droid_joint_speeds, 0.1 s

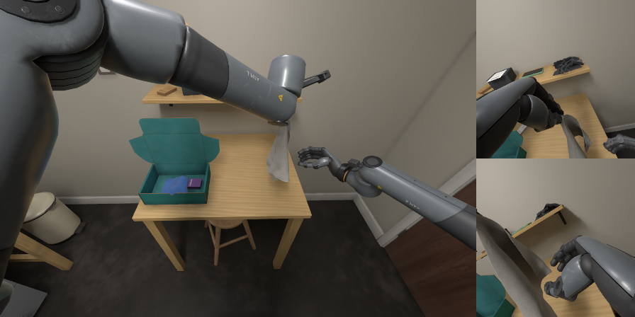R joints 22 71 -33 98 142 -12 1, 642 -246 990, 27 90 -34, 96 -25 10, 31, tips 17 23 124, 26 71 125, 6 71 124, -15 70 121. L joints 132 23 -120 87 82 -43 123, 668 -145 1168, 22 -30 -93, -95 -26 -14, 0, tips 14 -43 123, 24 -50 125, 6 -49 126, -13 -47 121. Torso joints 688. Base. Head 0 42. Camera 134 0 1450, 74 0 -67, 0 -100 0

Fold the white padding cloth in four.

[0.00, 0.00, 0.00, 0.00, 0.00, 0.00, 0.00, 0.67, 0.000, 0.000, 0.000, 0.000, 0.000, 0.000, 0.000, 0.000, 0.000, 0.000, 0.000, 0.000, 0.00, 0.00, 0.00, 0.00, 0.00, 0.00, 0.00, 1.00, 0.000, 0.000, 0.000, 0.000, 0.000, 0.000, 0.000, 0.000, 0.000, 0.000, 0.000, 0.000, 0.000, 0.000, 0.000, 0.00, 0.00, 0.00]
